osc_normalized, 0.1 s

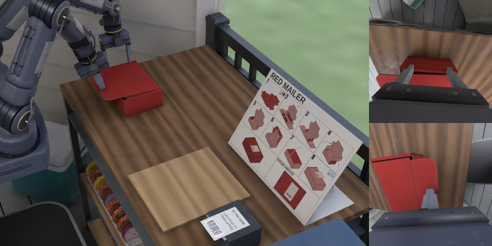R 411 -6 962, 28 0 -96, -96 -1 -28, 0. L 536 139 946, 0 -17 -98, 100 1 0, 85. Base. Camera -73 -1542 2043, 37 69 -62, 88 -47 1

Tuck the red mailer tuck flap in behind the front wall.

[-0.016, 0.001, -0.058, 0.002, 0.011, 0.007, 1.00, 0.000, 0.000, 0.000, 0.000, 0.000, 0.000, -0.55, 0.000, 0.000, 0.000]
